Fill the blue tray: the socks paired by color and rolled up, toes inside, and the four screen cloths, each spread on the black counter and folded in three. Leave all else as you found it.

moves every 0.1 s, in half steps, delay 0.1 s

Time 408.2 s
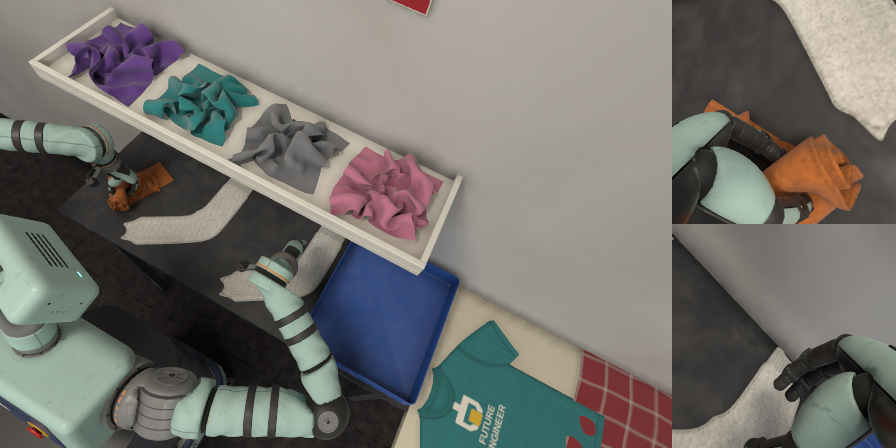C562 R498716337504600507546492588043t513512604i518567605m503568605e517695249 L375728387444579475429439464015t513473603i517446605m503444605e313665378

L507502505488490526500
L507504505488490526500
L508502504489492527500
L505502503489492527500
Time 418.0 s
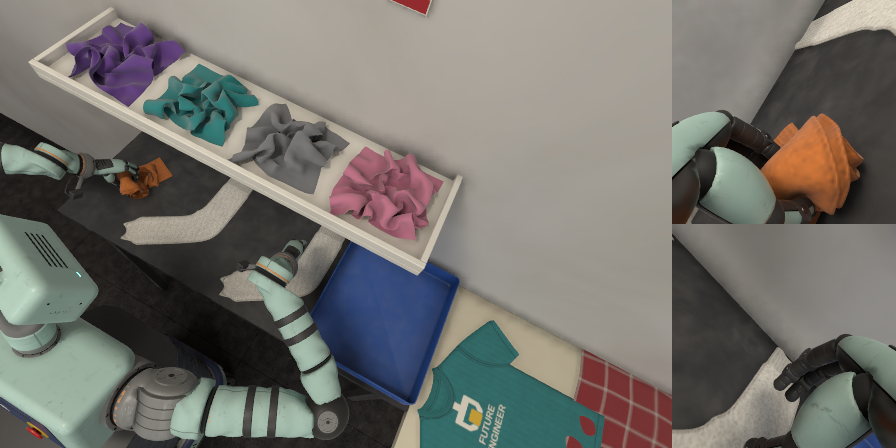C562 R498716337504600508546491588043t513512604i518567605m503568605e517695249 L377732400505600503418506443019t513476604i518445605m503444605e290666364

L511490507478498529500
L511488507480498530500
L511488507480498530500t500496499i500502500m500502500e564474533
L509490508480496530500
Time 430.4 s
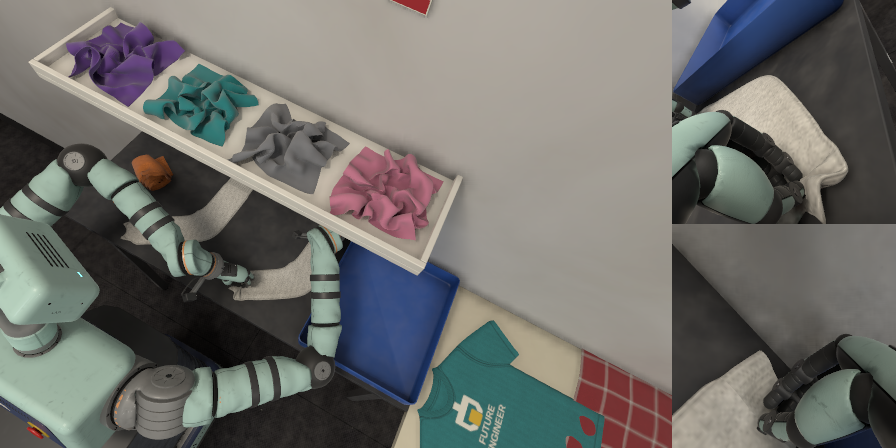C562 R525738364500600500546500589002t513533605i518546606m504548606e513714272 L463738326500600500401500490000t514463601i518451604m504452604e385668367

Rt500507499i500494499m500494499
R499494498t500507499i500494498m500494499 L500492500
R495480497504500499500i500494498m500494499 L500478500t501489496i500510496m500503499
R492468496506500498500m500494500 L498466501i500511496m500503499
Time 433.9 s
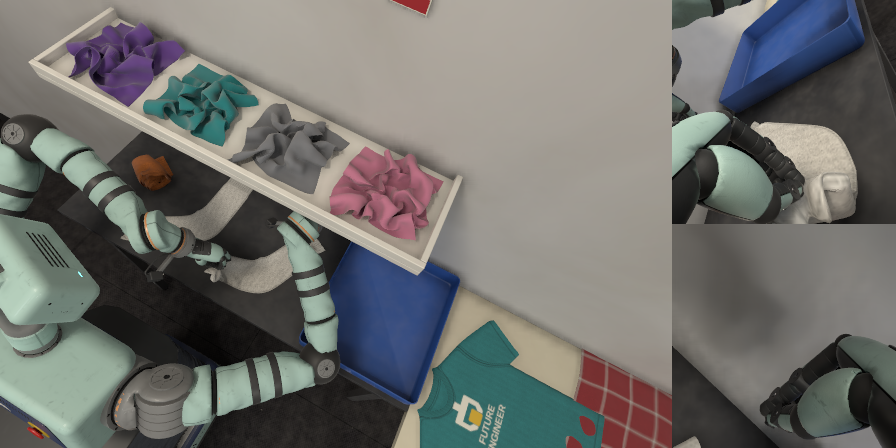C562 R512712366508598515546483587000t510538604i518540605m503543606e514705273 L452712330500600500400500490000t513461602i517455605m504455604e369650369

Rt503511497i499494498m500495498
Rt504513495i499493497m500494498
Rt504510497i500495498m500495498
Rt503502499i500499500m501497499
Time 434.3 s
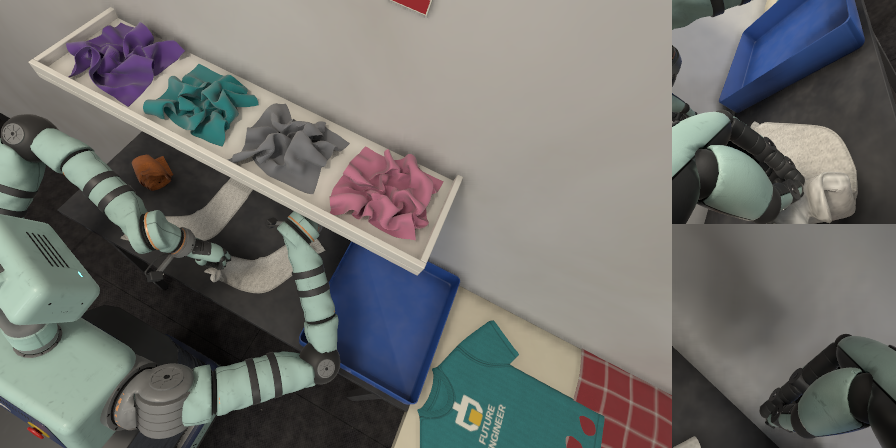C562 R512712366508598515546483587000t510540604i518540605m503543606e514705273 L452712330500600500400500490000t513461602i517455605m504455604e369650369

Rt503503499m501497498
Rt503498500i500501500m501499499
R495506494498506501500t503499500i500501500
R491526484495518504500t503495501i500508502m500503500
R488542476492528506500i500506501m500503499
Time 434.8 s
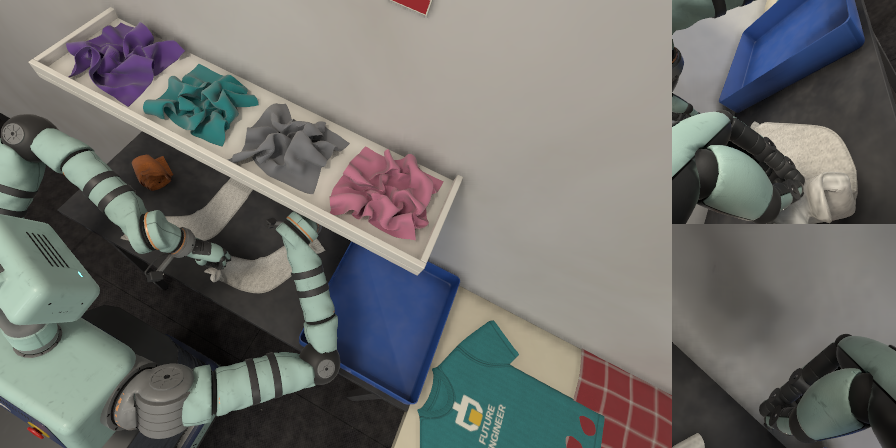C562 R512715364507599513551485584000t510537604i518540605m504543606e514706273 L452712330500600500400500490000t513461602i517455605m504455604e369650369

R487548472490530506500t502490501i501511501m500508501
R487550472488530507500t502496500i500505500m500503499
R488548473489530509500t501492500i500510500m500507500
R488546476491528508500t500490500i500512500m500510500
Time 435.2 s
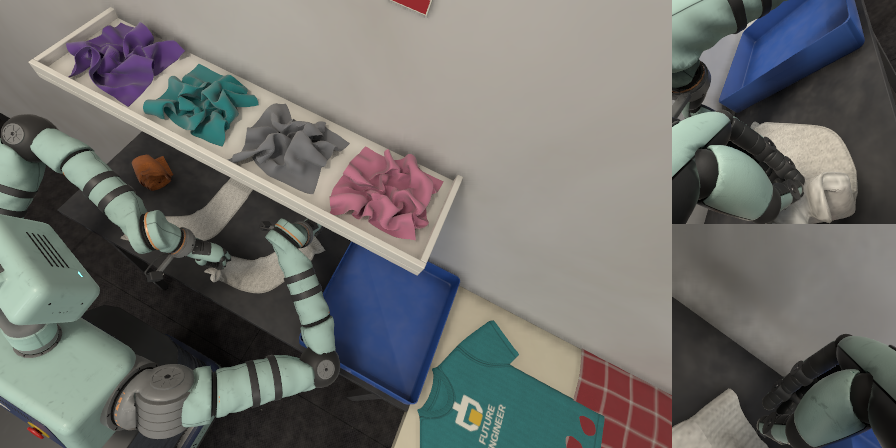C562 R509726359504600505568493573005t512530605i518547606m504549605e514707272 L452712330500600500400500490000t513461602i517455605m504455604e369650369

R486544480492526506500t500485500i500516500m500513500
R487536488494520505500t500485500i500515500m500514500
R492524494m500510500
R496516498
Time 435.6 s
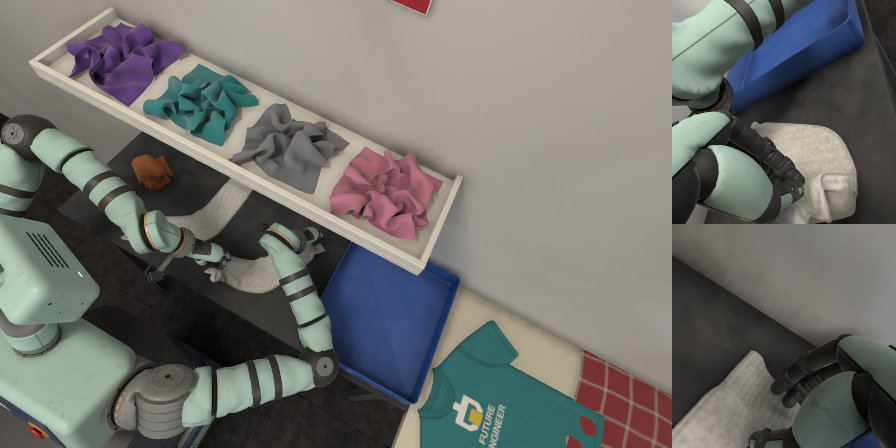C562 R507735355500600500580500561035t512516605i518564606m503563605e514708272 L452712330500600500400500490000t513461602i517455605m504455604e369650369

R497514500t500497500m500503500
R499510498
hold
Ri500501499
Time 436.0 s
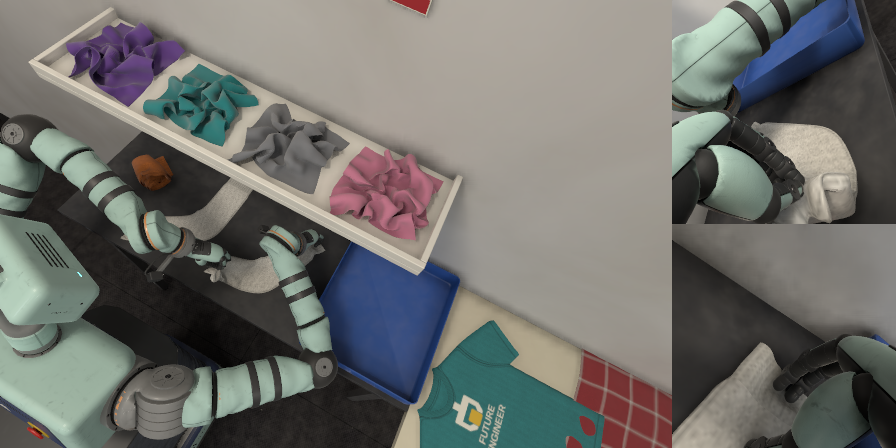C562 R507738355500600500580500561042t512512605i518567606m503567605e513710272 L451712329500600500400500490000t513461602i517455605m504455604e369650369

hold
Rt500503500i500498500m500499500
Rt501510499i500493500m500497500
Rt501518497i499489499m500495499
R497500500t502521495i499486497m500493498
Rt502522493i499485496m500491498
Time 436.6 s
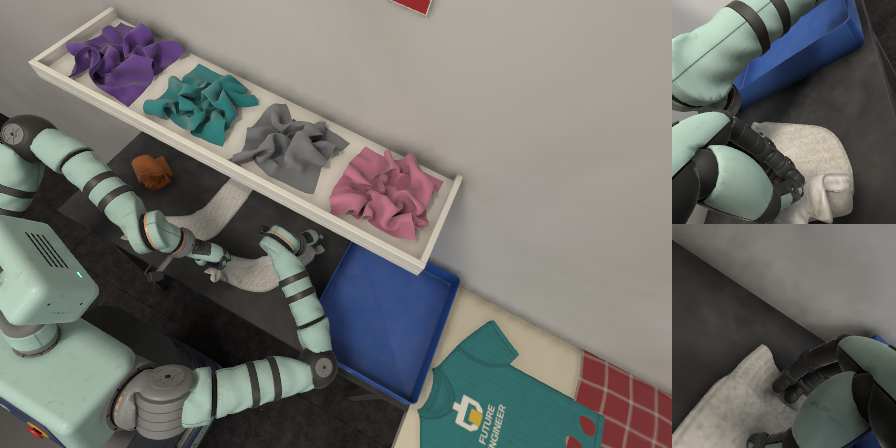C562 R507738355500600500580500561027t513522603i518560605m504563605e513710272 L452712329500600500400500490000t513460602i517455605m504455604e369650369

Rt501512497i500490498m500493499
Rt500508498i500493499m500494500
Rt500502500m500496500
Rt500506499i500493499m500495500
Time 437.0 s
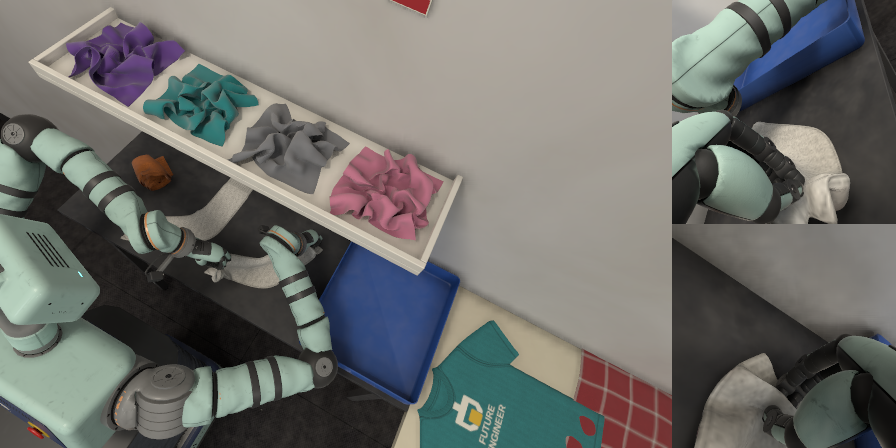C562 R507738355500600500579500561004t514536600i517550603m504555603e513710272 L452712330500600500400500490000t513460601i517455605m504455604e369650369

Rt500505499i500494499
Rt501513495i500489496m500494499
Rm500494499
Rt501517492i499485494m500493498
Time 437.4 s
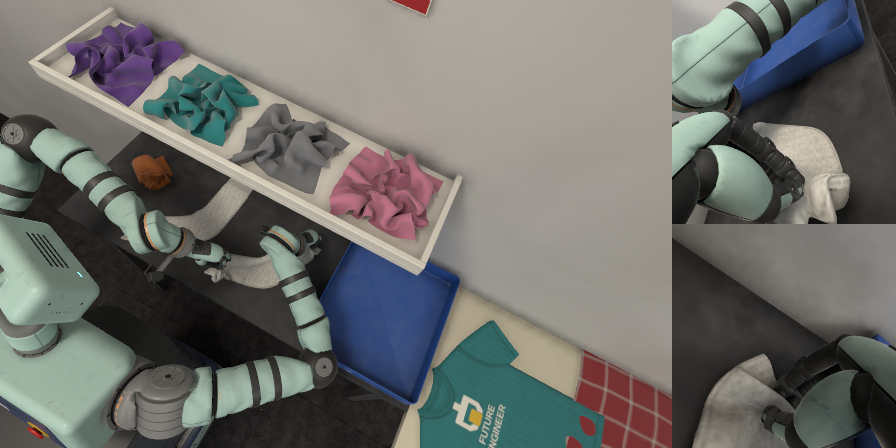C562 R507738355500600500579500561001t515536601i517550604m504551603e513710272 L452712329500600500400500490000t513460601i517455605m504455604e369650369

Rt501518491i499484494m500493498
Ri499483493
Rt502519490m501493498
Ri501482492m501493497
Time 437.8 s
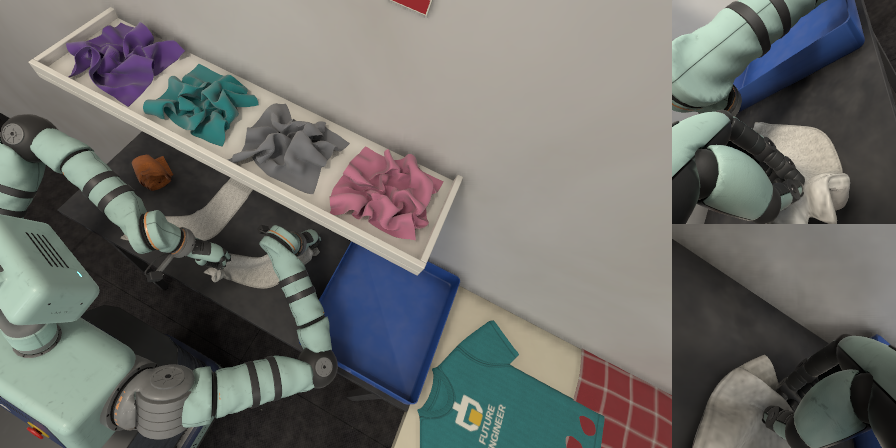C562 R507738355500600500579500561000t513537601i513550604m503548604e513710272 L452712330500600500401500490000t513460601i517455605m504455604e369650369

Rt503520490
hold
Rt501521489m500493497
Ri494486494m500492497
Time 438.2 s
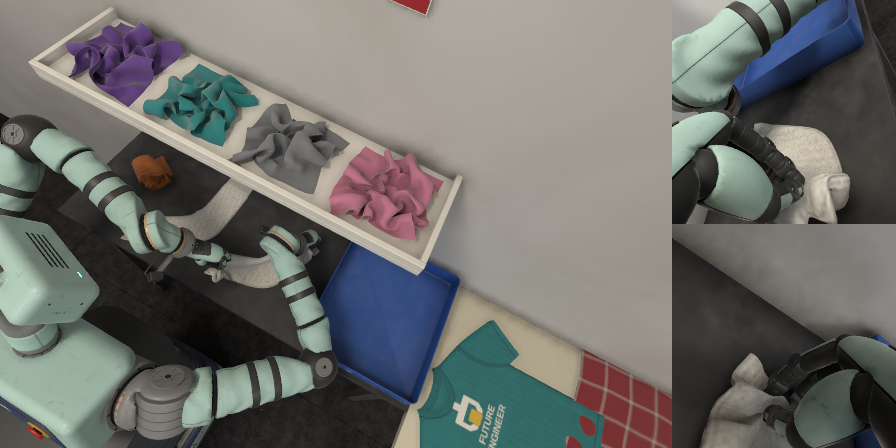C562 R507738355500600500579500561000t514538601i523545603m504548604e513710272 L452712329500600500400500490000t513460601i517455605m504455604e369650369

hold
Rt503520490
R497492500t504521489i496484492m500492496 L496496498
R496474501503494497500m501491496e498502507 L490496501
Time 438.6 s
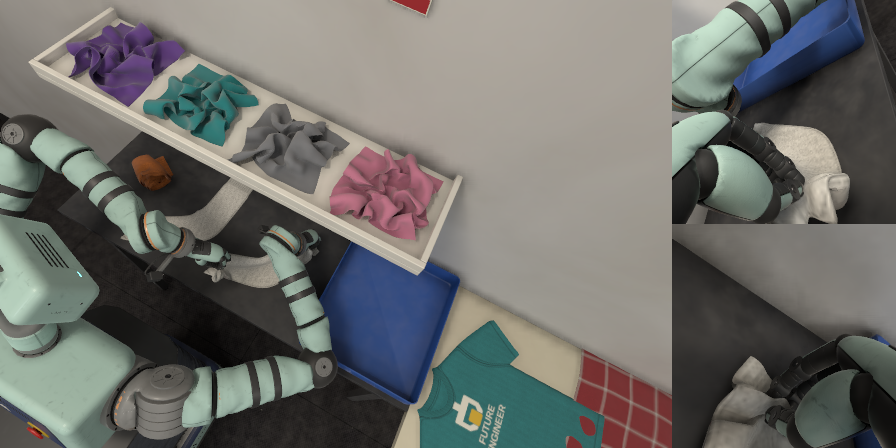C562 R507738355500600500579500561000t512538601i519547604m503548604e513710272 L451712329500600500400500490000t513460601i517455605m504455604e369650369

R494458505503490495500i497483492m501491496 L486494502
R492452506503490495500 L484494503
R489448509505488493500t506521489 L481494503
R480446517508482494500 L473492505
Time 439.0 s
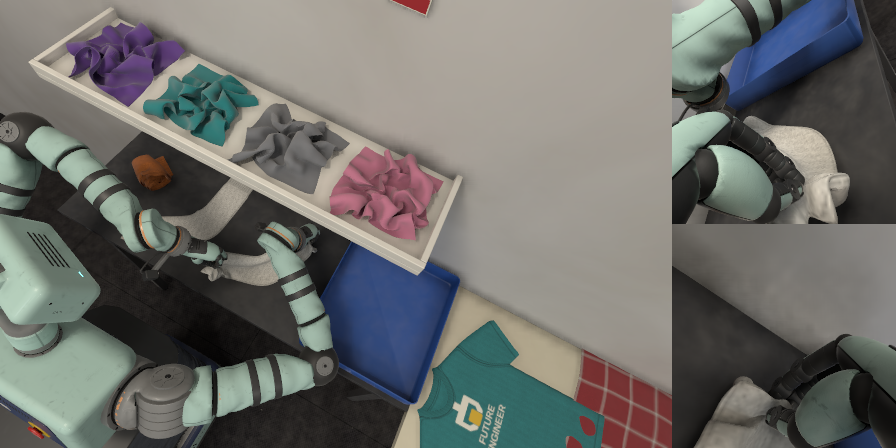C562 R506729357504600503574495567000t511538601i520546605m504549605e514707273 L449711330500600500400500490000t513460601i517455605m504455604e366650370

R471442524508478494500i497483492 L462492508
R466442528508478494500m500490495 L459492511
R466444528509478492500m500489495 L459492511
R468444527509478492500t506522488i498482491 L461492509
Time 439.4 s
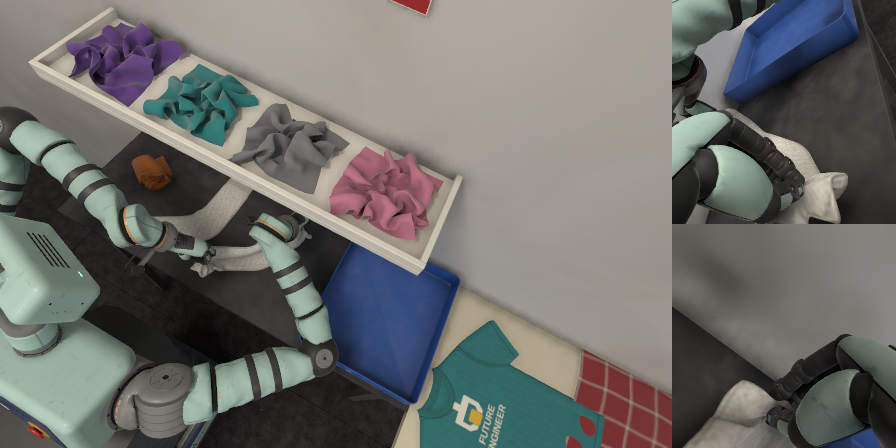C562 R501718362507599509563488577000t510538602i518546605m503549605e513705277 L442710332501600500400501490000t513460601i517455605m504455604e360649372

R472448523509480495500t506522488 L467494507
R483468514506488498500 L480496504
hold
hold
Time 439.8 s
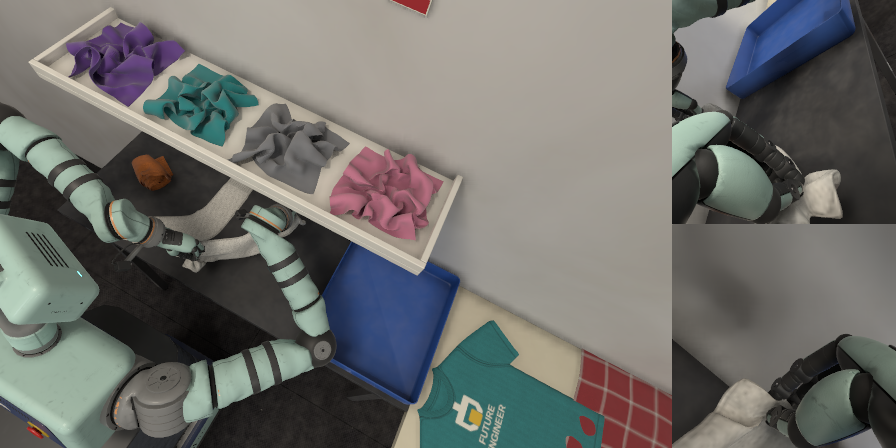C562 R496710367509598515553482583000t511538602i519546605m503548605e512703282 L436709334500600500401500490000t513460601i517455605m504454604e353648374

hold
hold
hold
hold
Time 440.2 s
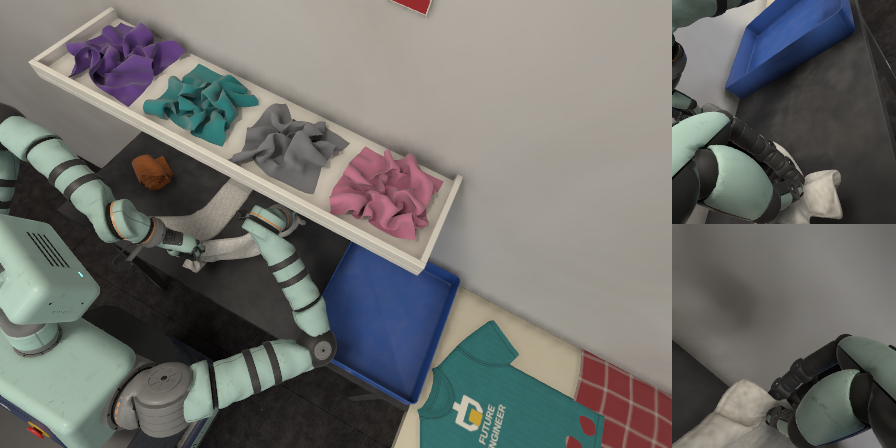C562 R496710367509598515553482583000t511538602i519546605m503548605e512703281 L436709334500600500401500490000t513460601i517455605m504454604e354648373

R471496509500498500500 L471498509
R443496522500496500500 L446498519
R431494529500496497500 L434496524
R432494528502496499500 L434496524
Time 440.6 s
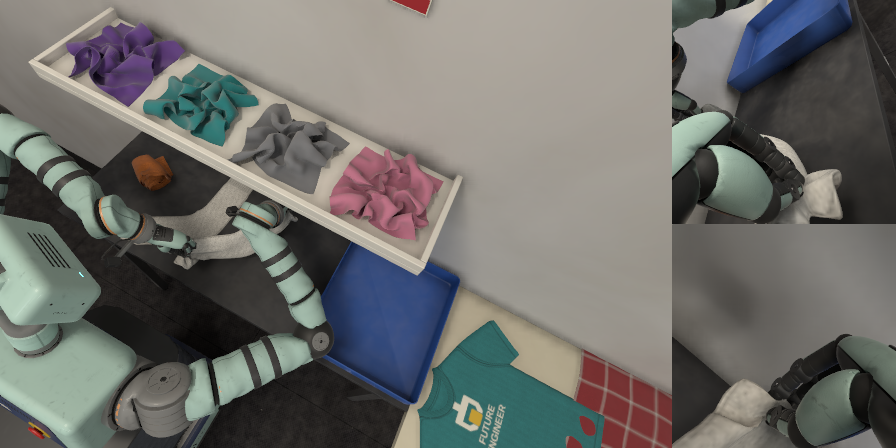C562 R489710370509598515552482584000t511538602i519546605m503548605e510703286 L429709337501600500400501490000t513460601i517455605m504454604e347649375

R437494527500494500500 L437498524e424506503
R438494526500494500500 L438498523e422510500
R435496526503494500500 L438498523
R438496526 L440498522
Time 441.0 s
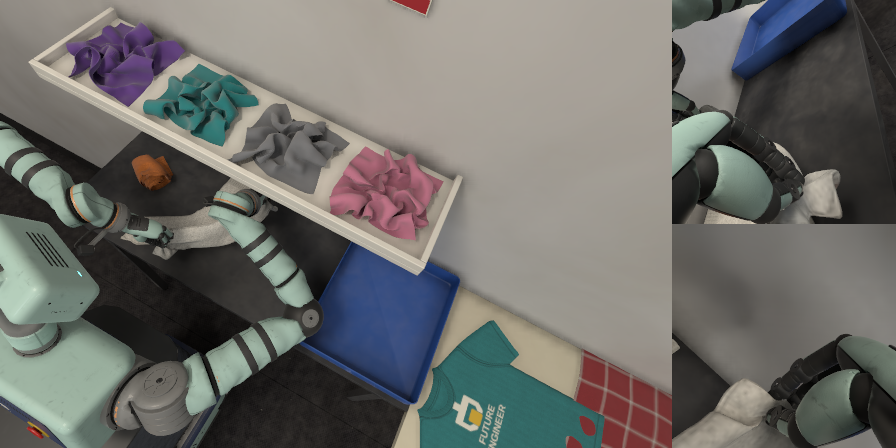C562 R473710377509598516548481586000t511538602i519546605m503548605e503702299 L413709343501600500401501490000t513460601i517455605m504455604e325652376

R453494519500498500500 L453498516
R468496511500498500500e478506524 L470498507e464522501
R475496508e481510518 L480496504501502502500e479554518
R478496508503498500500 L483500504501504504500e494598539
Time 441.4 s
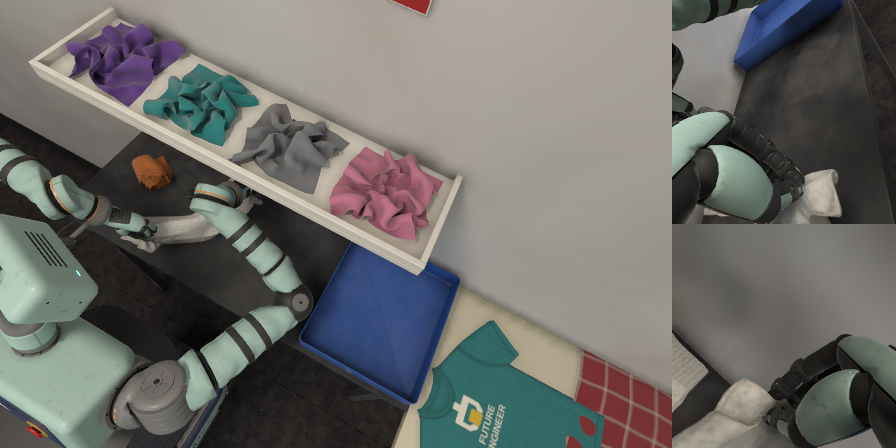C562 R465709381509598516547481586000t511538602i519546605m503548605e498701305 L405709346501600500400501491000t513460601i517455605m504455604e315658376

R478498508502496499500 L478502505500502503500e510652549
R479504512498498501500 L477504516499498498500e507656536
R481512518497500503500 L481512524e495614512
R484520519497500503500 L484522521e487574500
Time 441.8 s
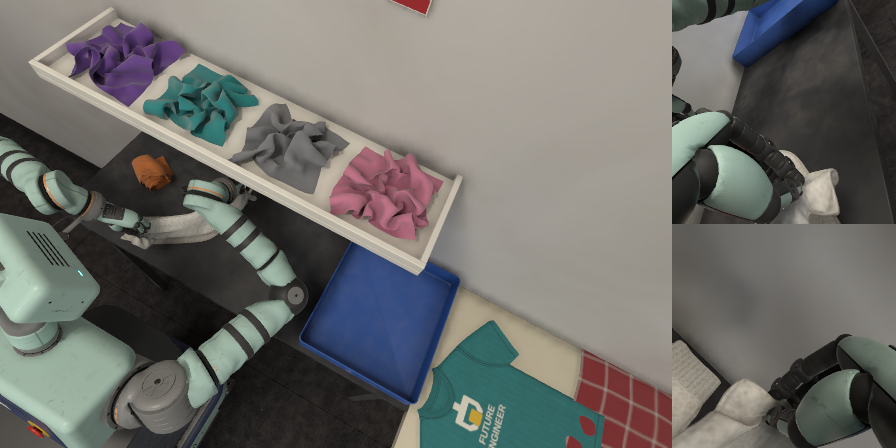C562 R460711385508598516546483587000t511538602i519546605m503548605e495702309 L401711349501600499400500491000t513460601i517455605m504455604e315686383

R487522519498500501500 L487524519t502491496e479548494
R485526520496500501500 L487526519e474536491
R485526523493500504500 L484526521
R485526523494500505500 L484526524
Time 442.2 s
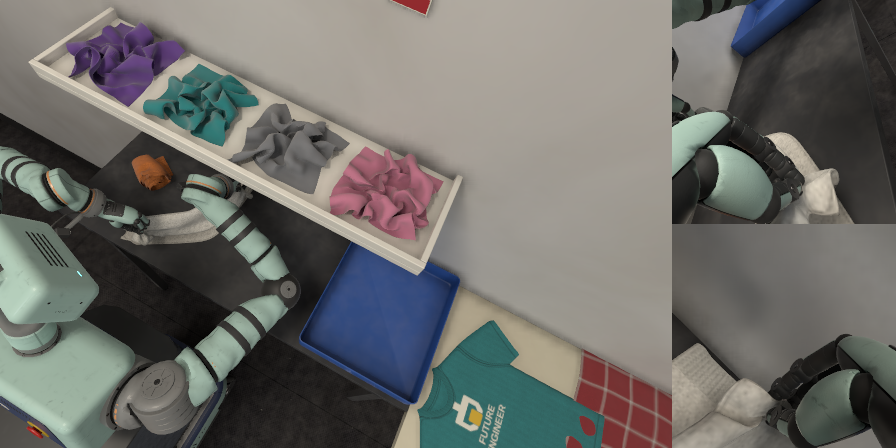C562 R458717389507599512546486588000t511538602i519546605m503548605e491704312 L398717354500600499400500491000t513460601i517455605m504455604e311693381

R485526523494500505500 L485528523
R487526522493500504500 L488528520
R489526517494500502500 L489528517
R489526515495498504500 L489526515
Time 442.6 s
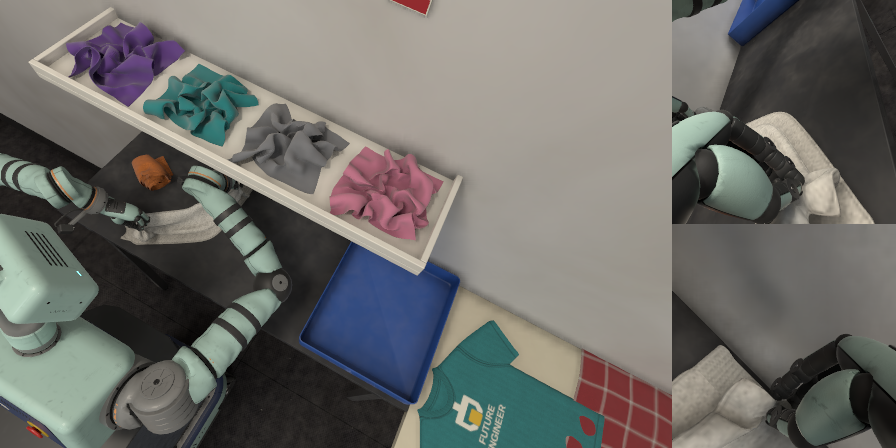C562 R454724395503600506547493588000t511538602i519546605m503548605e485707316 L395724360500600499400500491000t513460601i517455605m504455604e303699377

R492526515495498504500 L490526513
R495520509497500503500 L492518509
L497506503
hold
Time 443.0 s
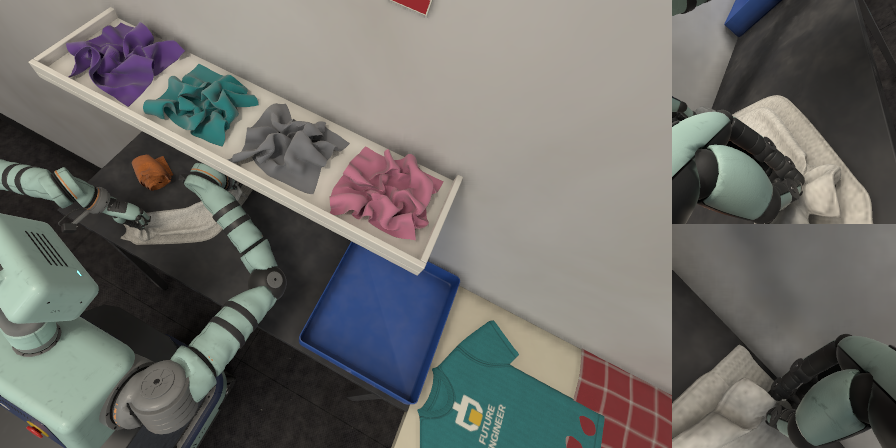C562 R453729398502600503546497589000t511538602i519546605m503548605e483708317 L393729362500600499400500491000t513460601i517455605m504455604e299701375

hold
R500496497
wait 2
L503496497
hold
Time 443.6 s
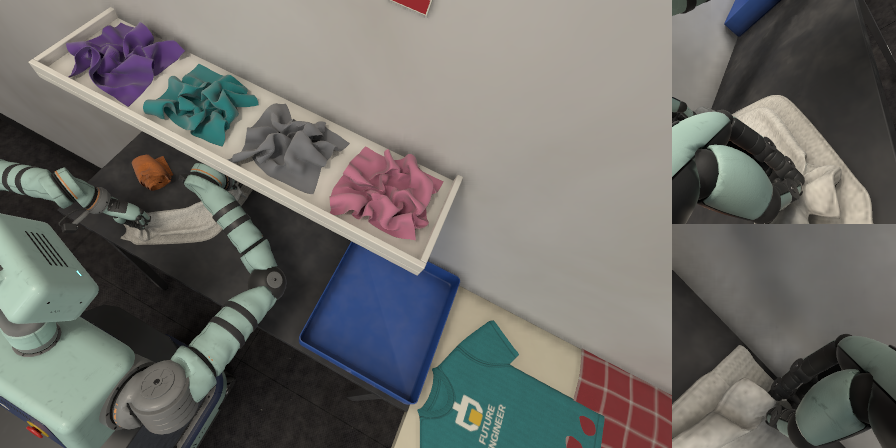C562 R453729398502600503546496589000t511538602i519546605m503548605e483708317 L393729362500600499400500491000t513460601i517455605m504455604e300701375

hold
L500496497
R499500496 L500498497
R499506493498500501500 L505506496
R501512492 L508512494
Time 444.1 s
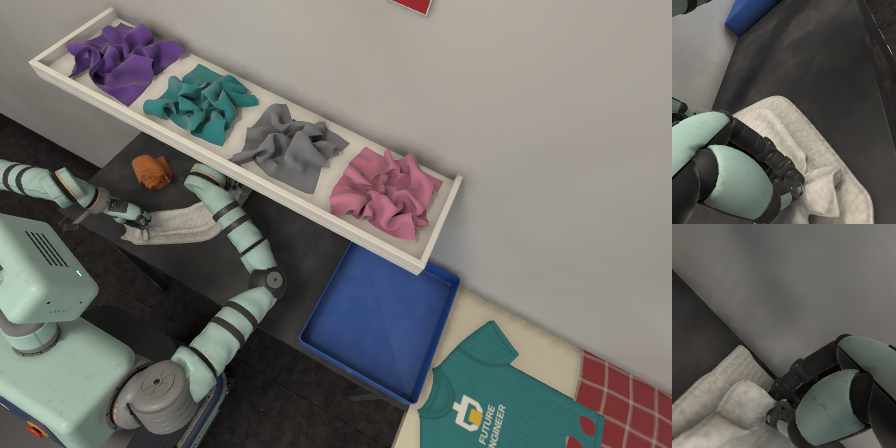C562 R453729398502600503546496589000t511538602i519546605m503548605e483708317 L393729362500600499400500491000t513460601i517455605m504455604e300702375

R502514490498500501500 L508514494
R501514492 L506514495
R499512498497500500500 L502512499
R498510507 L497512503
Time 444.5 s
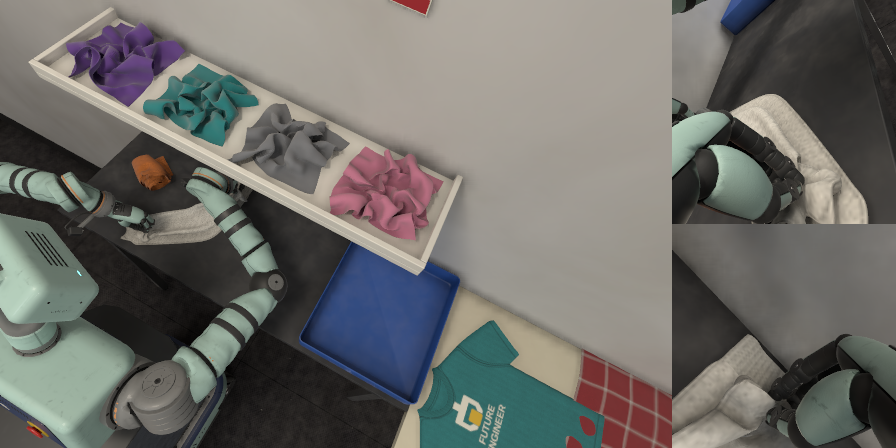C562 R453733396501600502546498589000t511538602i519546605m503548605e484710316 L395732361500600499400500491000t513460601i517455605m504455604e302705376

R496510511498500501500 L494512505
R496508508 L495508504
R500502503 L497502500
Lt502491496e502512499
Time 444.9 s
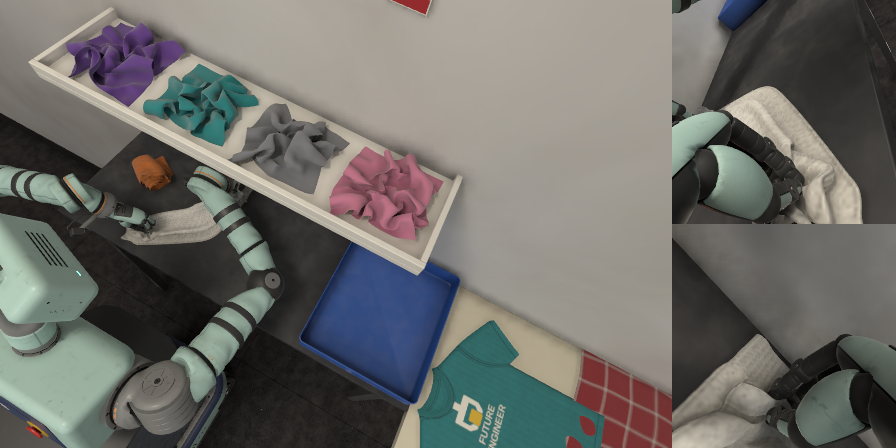C562 R452736399500600500546500589000t511538602i519546605m503548605e481711317 L394735363500600499400500491000t513459601i517455605m504455604e300706374

hold
hold
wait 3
R502498496
R502498496498500501500
